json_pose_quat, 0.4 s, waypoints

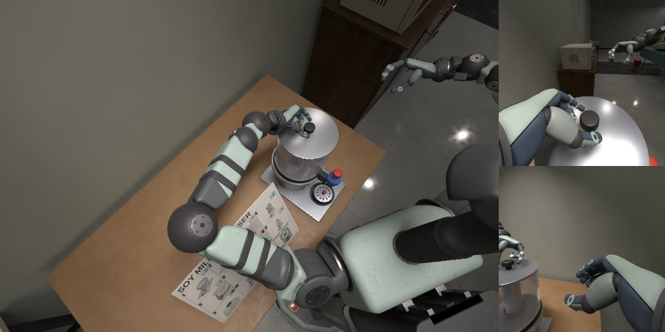R 472 -255 409, -4 79 -62, 93 26 27, 32, tips 12 16 104, 18 62 105, 4 61 105, -10 62 102. L 443 27 376, -40 -61 -68, -84 54 1, 30, tips 13 -10 105, 12 -68 105, 5 -37 62, -9 -34 55. Base. Camera 108 322 1030, 39 -12 -91, -35 -93 -3
{"right": {"position": [0.472, -0.255, 0.409], "rotation": [0.262, -0.496, -0.749, -0.352], "gripper": 0.032, "thumb": [0.012, 0.016, 0.104], "index": [0.018, 0.062, 0.105], "middle": [0.004, 0.061, 0.105], "ring": [-0.010, 0.062, 0.102]}, "left": {"position": [0.443, 0.027, 0.376], "rotation": [0.350, 0.442, -0.804, 0.188], "gripper": 0.030, "thumb": [0.013, -0.010, 0.105], "index": [0.012, -0.068, 0.105], "middle": [0.005, -0.037, 0.062], "ring": [-0.009, -0.034, 0.055]}, "base": [0.000, 0.000, 0.000]}

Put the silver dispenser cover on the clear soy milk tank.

{"right": {"gripper": 0.033}, "left": {"position": [0.461, 0.056, 0.434], "middle": [0.005, -0.037, 0.061]}}
